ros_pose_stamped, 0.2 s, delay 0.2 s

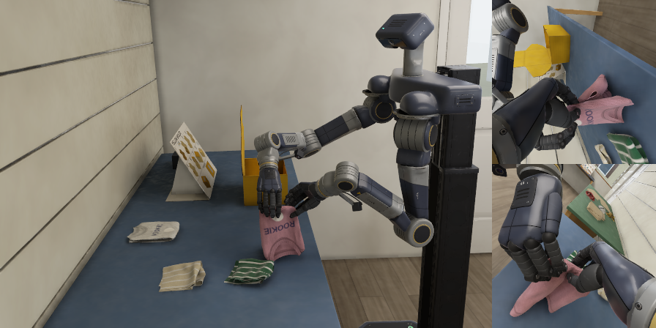R 493 179 150, 0 11 -99, -2 99 11, 6, tips 16 39 123, 21 60 125, 4 60 125, -13 56 122, -27 58 109. L 439 175 142, 76 4 -65, 0 100 6, 5, tips 16 -41 122, 20 -58 124, 4 -63 125, -12 -58 122, -27 -59 109. Base. Camera 534 1570 728, 3 -96 -29, -100 -2 -4
right_pose: {position: {x: 0.4934, y: 0.1793, z: 0.1502}, orientation: {x: 0.009, y: -0.998, z: -0.054, w: 0.001}}
right_gripper: {position: 0.0056}
right_thumb: {thumb_x: 0.0159, thumb_y: 0.0393, thumb_z: 0.1226}
right_index: {index_x: 0.0207, index_y: 0.0597, index_z: 0.1245}
right_middle: {middle_x: 0.0043, middle_y: 0.0600, middle_z: 0.1246}
right_ring: {ring_x: -0.0127, ring_y: 0.0563, ring_z: 0.1219}
right_little: {little_x: -0.0274, little_y: 0.0576, little_z: 0.1095}
left_pose: {position: {x: 0.4392, y: 0.1746, z: 0.1418}, orientation: {x: 0.012, y: 0.909, z: 0.028, w: 0.416}}
left_gripper: {position: 0.0049}
left_thumb: {thumb_x: 0.0158, thumb_y: -0.0408, thumb_z: 0.1224}
left_index: {index_x: 0.0204, index_y: -0.0584, index_z: 0.1240}
left_middle: {middle_x: 0.0038, middle_y: -0.0631, middle_z: 0.1246}
left_ring: {ring_x: -0.0124, ring_y: -0.0579, ring_z: 0.1223}
left_little: {little_x: -0.0272, little_y: -0.0595, little_z: 0.1092}
base: {forward: 0.0000, left: 0.0000, turn_left: 0.000}

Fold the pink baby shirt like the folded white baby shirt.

right_pose: {position: {x: 0.4930, y: 0.1793, z: 0.1560}, orientation: {x: 0.009, y: -0.998, z: -0.054, w: 0.001}}
right_gripper: {position: 0.0000}
right_thumb: {thumb_x: 0.0166, thumb_y: 0.0454, thumb_z: 0.1201}
right_index: {index_x: 0.0204, index_y: 0.0550, index_z: 0.1229}
right_middle: {middle_x: 0.0044, middle_y: 0.0572, middle_z: 0.1235}
right_ring: {ring_x: -0.0127, ring_y: 0.0567, ring_z: 0.1217}
left_pose: {position: {x: 0.4362, y: 0.1782, z: 0.1571}, orientation: {x: 0.021, y: 0.920, z: 0.046, w: 0.390}}
left_gripper: {position: 0.0000}
left_thumb: {thumb_x: 0.0159, thumb_y: -0.0461, thumb_z: 0.1206}
left_index: {index_x: 0.0204, index_y: -0.0544, index_z: 0.1230}
left_middle: {middle_x: 0.0038, middle_y: -0.0611, middle_z: 0.1240}
left_ring: {ring_x: -0.0123, ring_y: -0.0579, ring_z: 0.1220}
left_little: {little_x: -0.0270, little_y: -0.0594, little_z: 0.1092}
